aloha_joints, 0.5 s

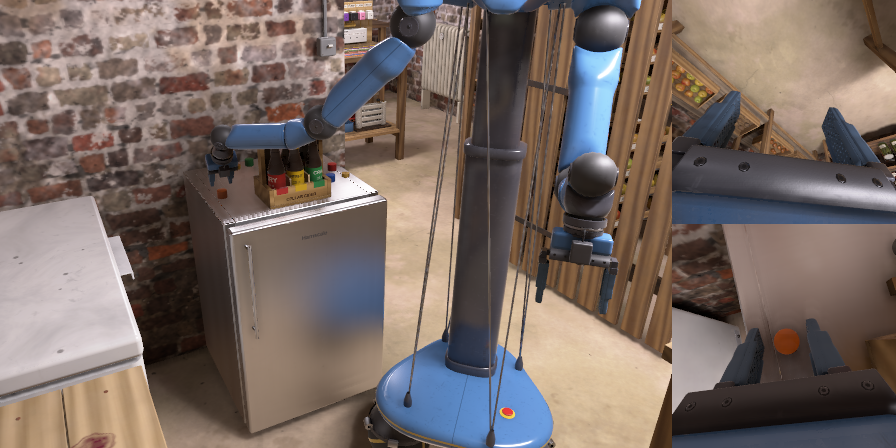R joints 87 37 48 -30 -65 -121, 16 -857 912, -43 -37 -82, -67 74 1, 50. L joints 0 28 94 0 -109 0, 621 215 1050, 23 0 -97, 0 100 0, 94. Torso joints 770. Base. Camera 1569 129 1626, -84 -31 -44, -34 94 -1
[0.000, 0.483, 1.648, 0.002, -1.902, -0.002, 1.00, 1.515, 0.640, 0.831, -0.517, -1.126, -2.104, 0.53, 0.770, 0.000, 0.000, 0.000]

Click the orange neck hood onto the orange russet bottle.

[-0.001, 0.482, 1.649, 0.002, -1.902, -0.002, 1.00, 1.519, 0.650, 0.752, -0.522, -1.056, -2.078, 0.53, 0.770, 0.000, 0.000, 0.000]
